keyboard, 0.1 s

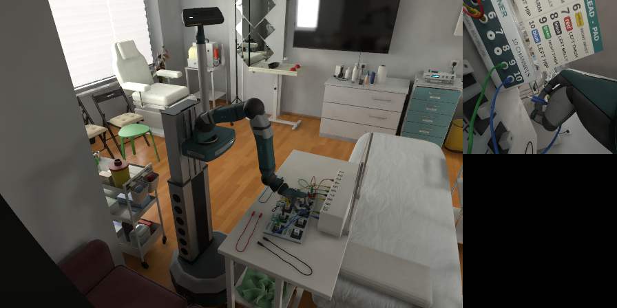R 323 951 1093, 27 78 -57, 87 -45 -20, 1, tips 18 36 106, 18 58 108, 7 45 62. Base. Camera 1915, -1 49 87, 100 3 0

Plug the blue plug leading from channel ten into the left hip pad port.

> w5 k6 q3 j3 x1 thumb 0 1 -1
